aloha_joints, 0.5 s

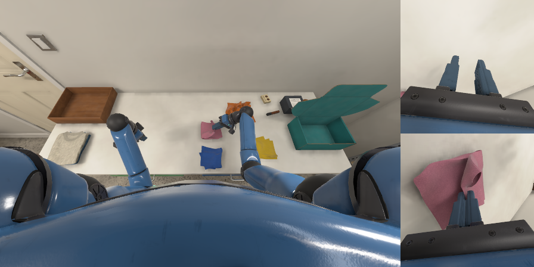R joints 4 14 80 45 -96 0, 523 -93 47, 0 70 -71, 0 71 70, 4. L joints 21 -1 126 5 -114 -63, 420 325 132, 21 0 -98, 69 71 15, 31. Torso joints 716. Base. Head 0 63. Camera 94 0 802, 46 0 -89, 0 -100 0
[0.359, -0.015, 2.202, 0.084, -1.985, -1.104, 0.33, 0.076, 0.249, 1.404, 0.779, -1.683, 0.004, 0.04, 0.716, 0.000, 0.000, 0.000, 0.000, 1.098]

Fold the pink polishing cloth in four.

[0.358, -0.015, 2.202, 0.084, -1.985, -1.103, 0.33, 0.128, 0.262, 1.315, 0.814, -1.671, -0.084, 0.03, 0.716, 0.000, 0.000, 0.000, 0.000, 1.098]
